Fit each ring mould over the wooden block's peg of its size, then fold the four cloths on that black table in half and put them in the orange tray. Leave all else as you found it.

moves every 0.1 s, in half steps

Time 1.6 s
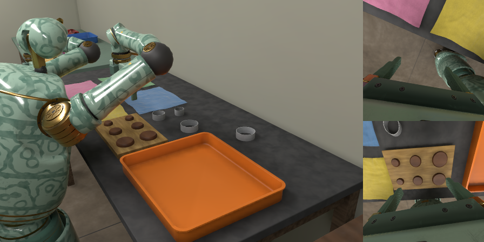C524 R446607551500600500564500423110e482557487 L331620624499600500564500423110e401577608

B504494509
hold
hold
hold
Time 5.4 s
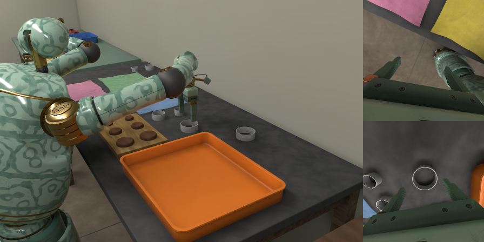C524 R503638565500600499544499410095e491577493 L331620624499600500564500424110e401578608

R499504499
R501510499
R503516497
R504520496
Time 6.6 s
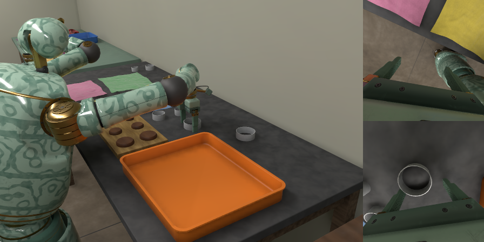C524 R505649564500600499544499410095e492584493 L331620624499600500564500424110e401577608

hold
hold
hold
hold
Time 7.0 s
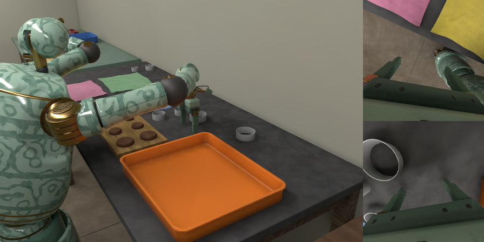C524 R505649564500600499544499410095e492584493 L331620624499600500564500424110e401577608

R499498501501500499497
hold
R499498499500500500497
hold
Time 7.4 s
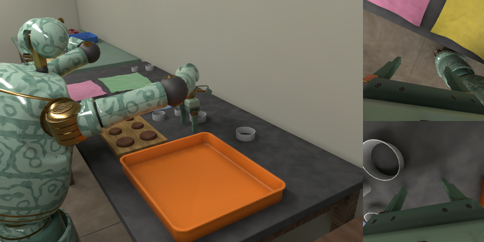C524 R505649564500600500544500410090e492584493 L331620624499600500564500424110e401577608

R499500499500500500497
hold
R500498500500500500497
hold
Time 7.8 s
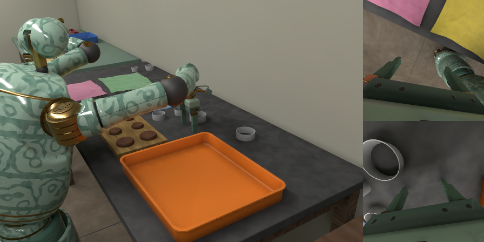C524 R505649564500600500544500410084e492584493 L331620624499600500564500424110e401577608

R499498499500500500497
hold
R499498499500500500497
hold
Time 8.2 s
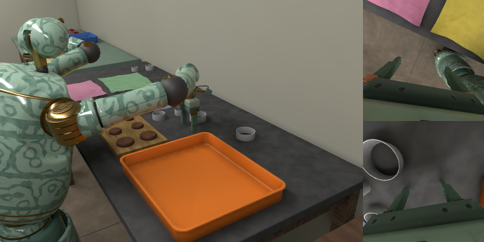C524 R504649564500600500544500410078e492584493 L331620624499600500564500424110e401577608

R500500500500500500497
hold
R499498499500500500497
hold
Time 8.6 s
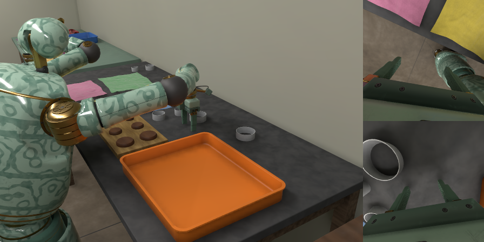C524 R505649564500600500544499410072e492584493 L331620624499600500564500424110e401577608

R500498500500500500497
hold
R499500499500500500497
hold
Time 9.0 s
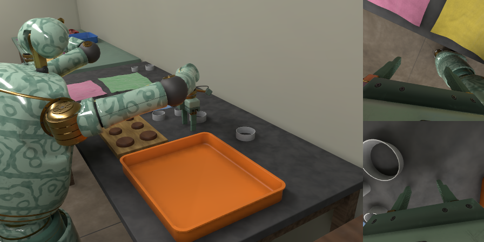C524 R505649564500600499544499410066e492584493 L331620624499600500564500424110e401577608

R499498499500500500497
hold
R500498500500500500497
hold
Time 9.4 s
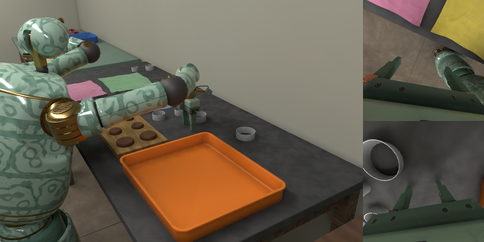C524 R505649564500600499544499410060e492584493 L331620624499600500564500424110e401577608

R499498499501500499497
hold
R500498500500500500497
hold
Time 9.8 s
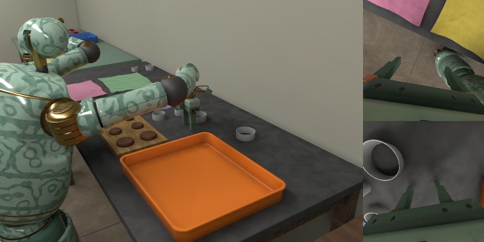C524 R505649564500600500544500410054e492584493 L331620624499600500564500424110e401577608

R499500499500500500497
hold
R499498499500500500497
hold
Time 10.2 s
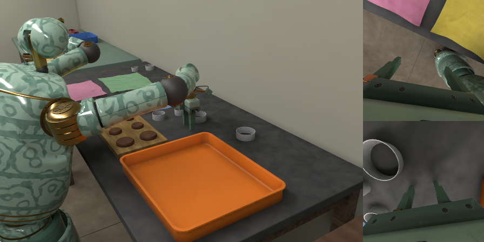C524 R505649564500600500544500410048e492584493 L331620624499600500564500424110e401577608

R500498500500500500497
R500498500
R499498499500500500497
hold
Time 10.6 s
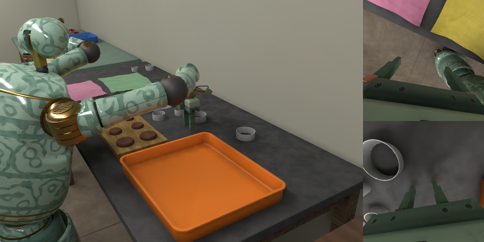C524 R505649564500600500544500410042e492584493 L331620624499600500564500424110e401577608

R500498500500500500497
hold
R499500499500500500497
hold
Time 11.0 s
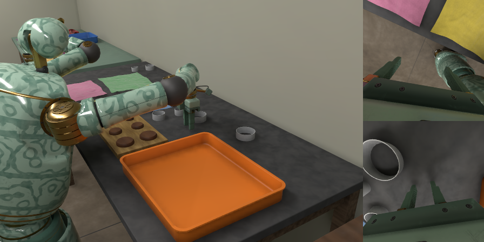C524 R505649564500600499544499410036e492584493 L331620624499600500564500424110e401577608

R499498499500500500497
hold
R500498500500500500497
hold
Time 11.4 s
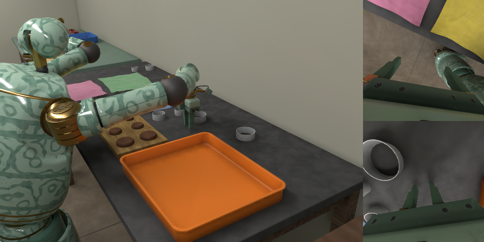C524 R505649564500600499544499410030e492584493 L331620624499600500564500424110e401577608

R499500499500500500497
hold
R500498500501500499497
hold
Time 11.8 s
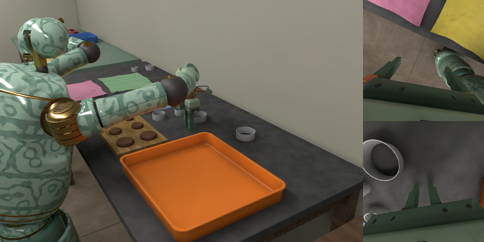C524 R505649564501600500544500410024e492584493 L331620624499600500564500424110e401577608

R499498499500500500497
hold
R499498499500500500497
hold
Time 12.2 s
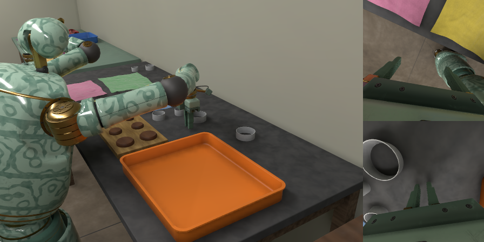C524 R505649564500600500544500410018e492584493 L331620624499600500564500424110e401577608

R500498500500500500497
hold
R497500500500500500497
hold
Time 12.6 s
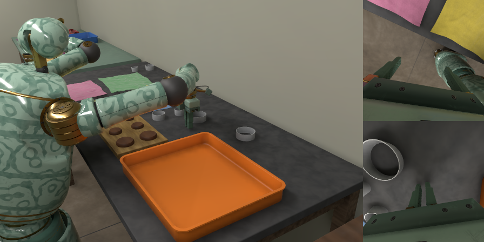C524 R504649564500600500544500410012e492584493 L331620624499600500564500424110e401577608

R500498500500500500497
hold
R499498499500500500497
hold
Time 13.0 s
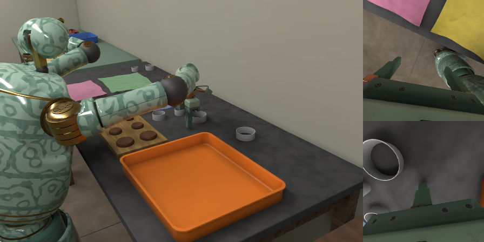C524 R504649564500600499544499410000e492584493 L331620624499600500564500424110e401577608

R500496500500500500540
R500488500500500500540
R499478499500500500540
R499464499501500499540
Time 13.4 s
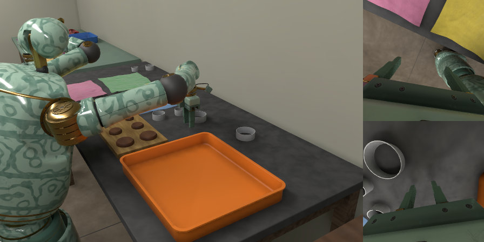C524 R505646564500600500544500410040e492582493 L331620624499600500564500424110e401577608

R497450500501500501538
R488436508501498501500
R475432520
R457444539500498500500
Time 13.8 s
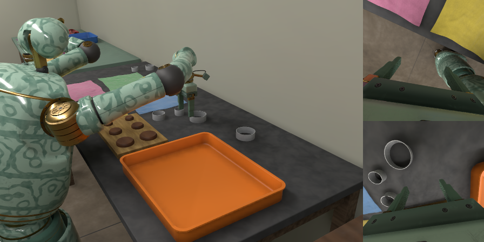C524 R501632567500600501545501411078e490575494 L331620623499600500564501424110e401577608

R442462552500496500500
R434480559
R430492563500496500500
R430502563
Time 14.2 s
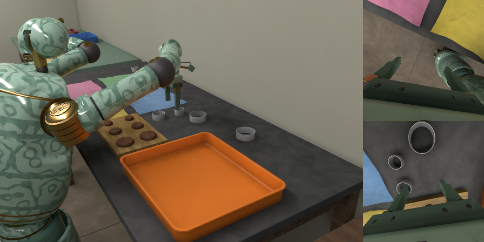C524 R486629581500600500548500412078e483573506 L331620624499600500564501424110e401578608

R431510561500498500500
R437520556500498500500
R446528548
R464536532501498499500
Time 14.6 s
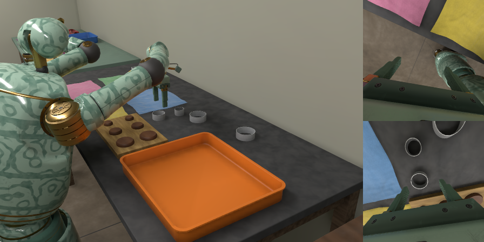C524 R475633592500600500548500412078e474576519 L331620624499600500564501424110e401578608

R482538516
R494532505
R497522500
R499510499
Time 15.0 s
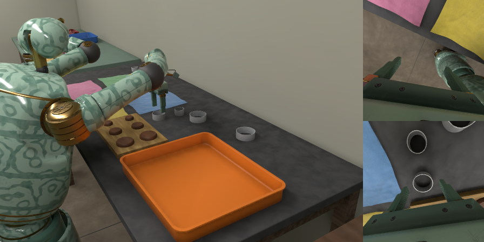C524 R472640594500600500549500413078e473580521 L331620624499600500564500424110e401577608

hold
hold
R499504499
R499512499
R499522501499498501500
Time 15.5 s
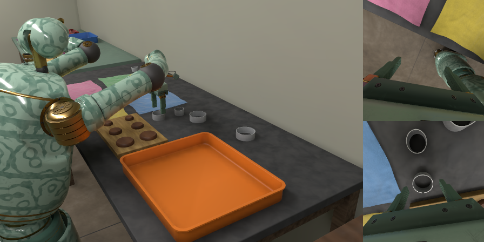C524 R472642594500600500549500413078e474581521 L331620624499600500564500424110e401577608

R499528501
R497530500
R499528499
R499522499
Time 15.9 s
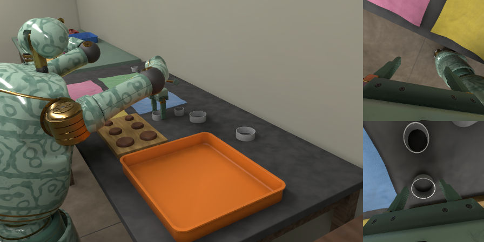C524 R472648594500600500550500413078e474585522 L331620624499600500564500424110e401577608

R500514500
hold
hold
hold
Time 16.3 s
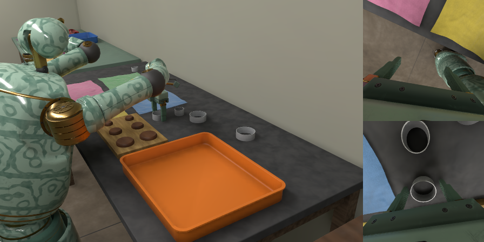C524 R472650594500600500550500413078e474586522 L331620624499600500564500424110e401577608

R499500499500500500497
R499500499500500500496
hold
R500498500500500500497
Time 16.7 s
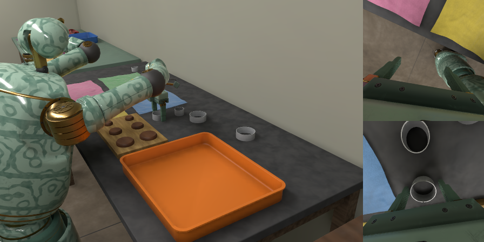C524 R472651594500600500550500413071e474586522 L331620624499600500564500424110e401577608

hold
R499498499500500500497
hold
R499498499500500500497
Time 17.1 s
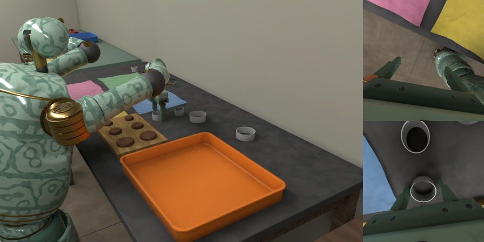C524 R472650594500600500550500413065e474586522 L331620624499600500564500424110e401577608

hold
R500498500500500500497
hold
R499498499500500500497
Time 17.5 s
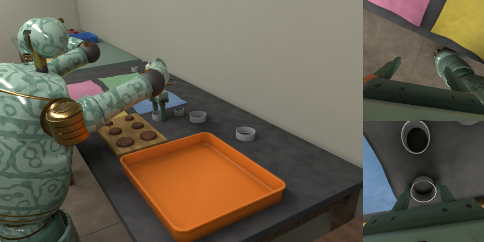C524 R472650594500600499550500413059e474586522 L331620624499600500564500424110e401577608

hold
R499500499501500499497
hold
R500498500500500500497
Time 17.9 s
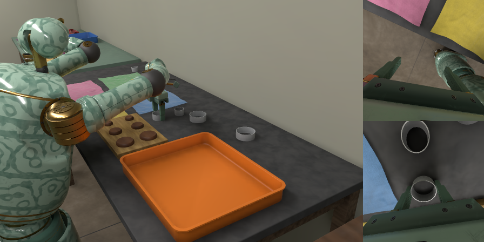C524 R472650594500600500550500413056e474586522 L331620624499600500564500424110e401577608

hold
hold
R499498499500500500496
R499498499500500500509
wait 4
R499490499
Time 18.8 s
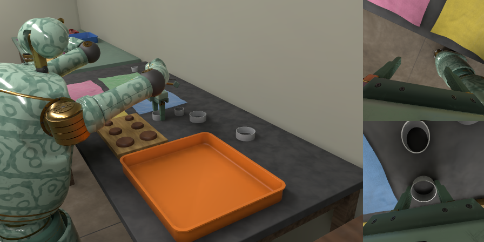C524 R472650594500600500550500413056e474586522 L331620624499600500564500424110e401577608

R499480499
R500466500
R499454499
R496442496
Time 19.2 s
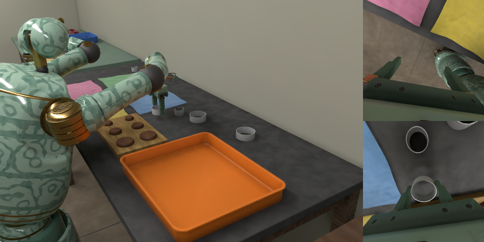C524 R472642594500600500550500413056e473582522 L331620624499600500564500424110e401577608

R492434488
R482442471
R470454452e529470455
R464468439500500500500
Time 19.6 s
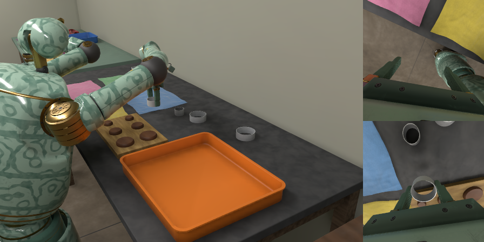C524 R468632588500600500550500413056e476574516 L331620624499600500564500424110e401578608

R460482434
R458494433500500500500
R458500433
R461506436
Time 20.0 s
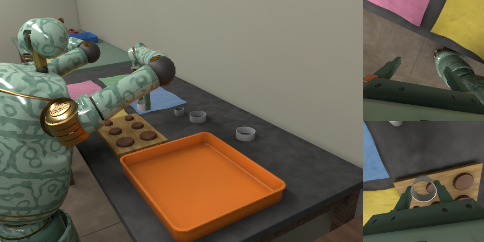C524 R459630574500600501550501413056e483571505 L331620624499600500564500424110e401577608

R462512440
R470518452
R476524465
R485524481
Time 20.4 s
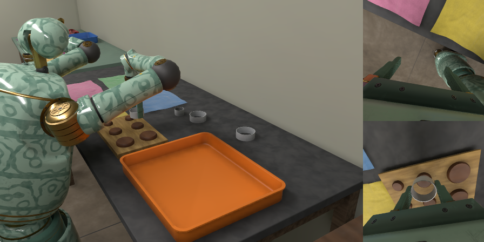C524 R452634563500600500550500413056e487573499 L331620624499600500564500424110e401577608

R495518494
R499510499
hold
hold
hold
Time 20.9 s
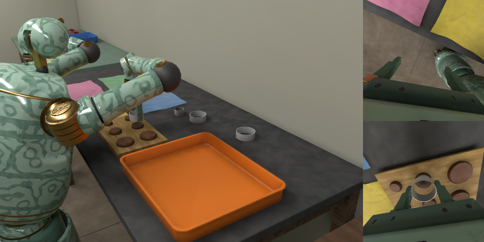C524 R452636563499600500550500413056e488574499 L331620624499600500564500424110e401577608

R499504499
R501510499
R501516499500500497500
R500520500
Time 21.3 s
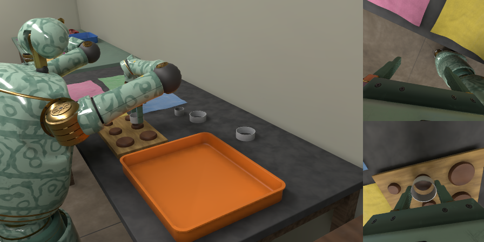C524 R452639562500600500550500413056e488575499 L331620624499600500564500424110e401578608

R497518500
R499518499
R500516500
R500514500
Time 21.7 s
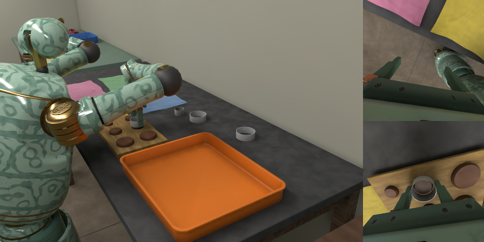C524 R452643563501600500550500413056e488578500 L331620624499600500564500424110e401577608

R499512499
R499510499
R500506500
R500504500
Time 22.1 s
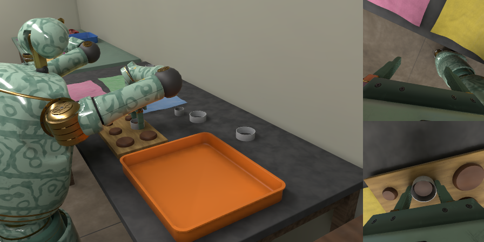C524 R452645563501600500550500413056e488579500 L331620624499600500564500424110e401577608

hold
hold
R499502499500502500510
hold
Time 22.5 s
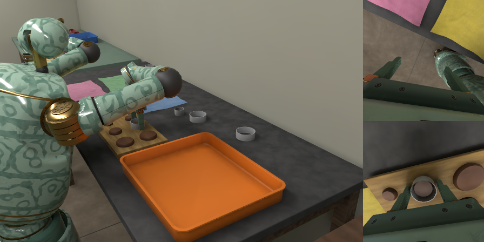C524 R452646562500600500549500413066e488579500 L331620624499600500564500424110e401578608

R499500499500500500500
hold
hold
R500498500
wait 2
R499488499
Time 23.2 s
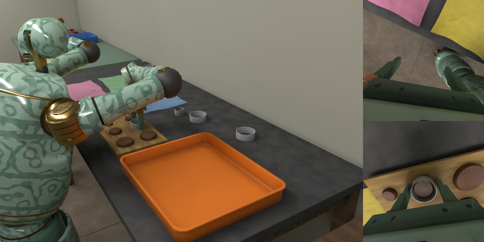C524 R452645562500600500549500413066e488579500 L331620624499600500564500424110e401577608

R499476499
R499462499
R500450500
R508436506501498499500
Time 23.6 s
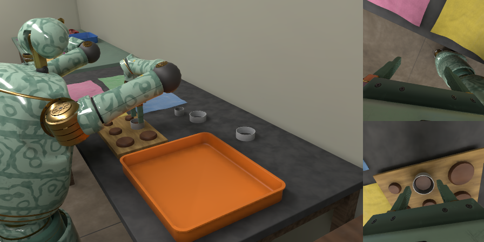C524 R453636563501600500549500413066e488575499 L331620624499600500564500424110e401577608

R519430518502496496500
R540444539505492493500
R558464558508490488500
R567484566511488485500
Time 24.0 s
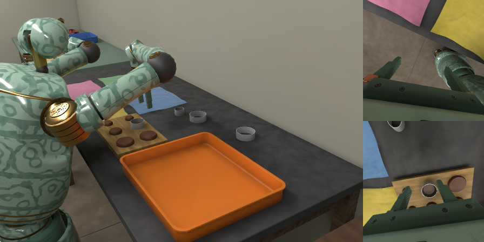C524 R463625573507600505555500416066e484567501 L331620624499600500564500424110e401578608

R570494569512488484500
R573502569512488484500
R571508570512488484500
R571514570511488485500
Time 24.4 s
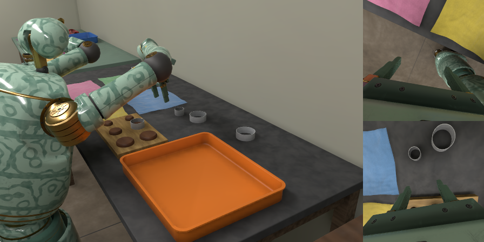C524 R479626588518597514562500422066e481569507 L331620624499600500564501424110e401578608

R570520569512488486500
R563530562511490488500
R555538553509492489500
R542544541506496492500
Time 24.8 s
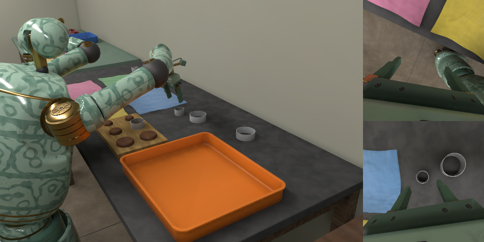C524 R492633601524595522568500426066e478576515 L331620624499600500564501424110e401577608

R527544527503498495500
R513534515
R507524507
R503512503
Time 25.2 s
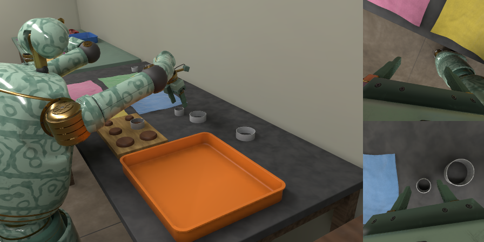C524 R495640604525594522568499427066e476582519 L331620624499600500564500424110e401577608

hold
hold
hold
R500504500
R501512501503500500500
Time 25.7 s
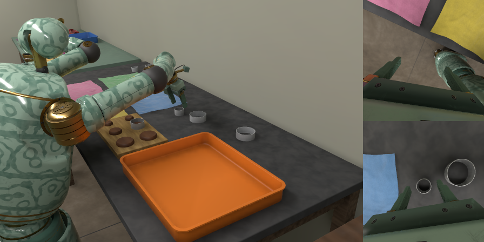C524 R495640604525594523568499427066e476583519 L331620624499600500564500424110e401577608

R500520503
R501526501
R501530501
R500528500
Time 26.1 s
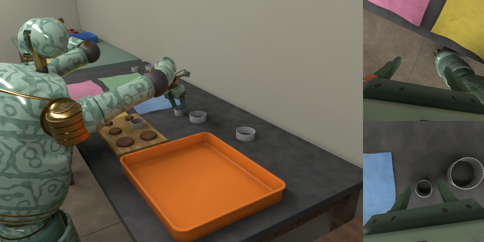C524 R495646605525594524568500427066e476586520 L331620624499600500564500424110e401578608

R499520499
R499514499
hold
hold
